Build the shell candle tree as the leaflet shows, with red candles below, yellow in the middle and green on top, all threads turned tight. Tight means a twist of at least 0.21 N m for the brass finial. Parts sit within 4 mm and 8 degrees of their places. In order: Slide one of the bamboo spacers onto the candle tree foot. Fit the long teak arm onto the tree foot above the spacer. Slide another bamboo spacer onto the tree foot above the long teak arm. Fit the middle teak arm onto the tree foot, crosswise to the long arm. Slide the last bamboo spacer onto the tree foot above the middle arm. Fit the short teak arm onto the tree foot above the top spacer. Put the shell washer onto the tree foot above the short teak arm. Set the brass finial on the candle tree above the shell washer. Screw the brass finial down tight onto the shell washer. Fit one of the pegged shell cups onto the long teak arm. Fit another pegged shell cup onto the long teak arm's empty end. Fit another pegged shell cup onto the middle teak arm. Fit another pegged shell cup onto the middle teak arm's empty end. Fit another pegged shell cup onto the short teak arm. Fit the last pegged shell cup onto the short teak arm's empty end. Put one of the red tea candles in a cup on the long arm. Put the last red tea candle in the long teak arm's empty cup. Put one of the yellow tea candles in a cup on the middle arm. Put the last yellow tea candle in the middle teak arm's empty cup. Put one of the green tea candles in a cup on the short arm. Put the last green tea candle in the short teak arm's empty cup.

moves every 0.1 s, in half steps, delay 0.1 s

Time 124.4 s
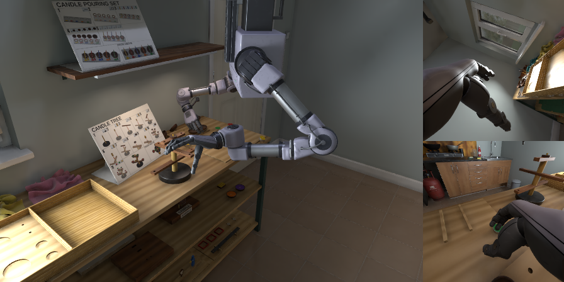C526 R483687679552585501503500400044t515517624i523576626m505576625r489540566l473537560e532621697 L473633486446561442578563494096t515512623i526395624m505394625r484394622l460398603e597613489

B521484508
B514490506
B507495503
hold
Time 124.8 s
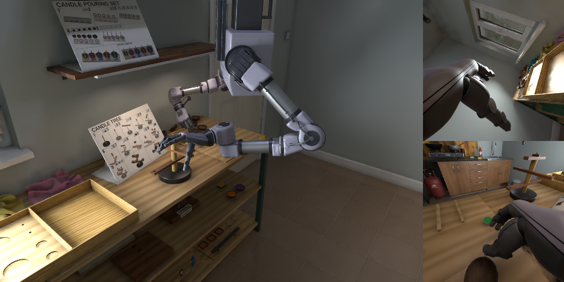C526 R472687683552585502505500400044t515517624i523576626m505576625r489540566l473537560e519621703 L466633489447561441578563495096t515512623i526395624m505394625r484394622l460398603e590613497

hold
hold
hold
R516500491500498500500
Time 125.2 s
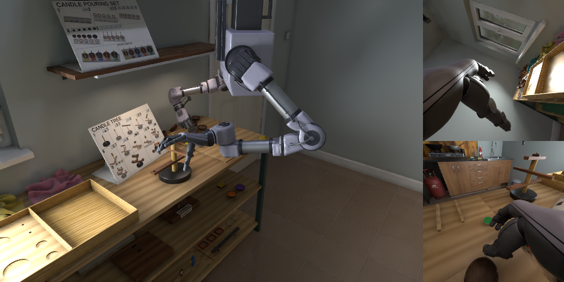C526 R473688683552585502505500400044t515517624i523576626m505576625r489540566l473537560e519621703 L467633489447561441578563495096t515512623i526395624m505394625r484394622l460398603e590613497

R537500481500496498500
R560500476501490494500
R579500476500484492500
R590502490500482490500
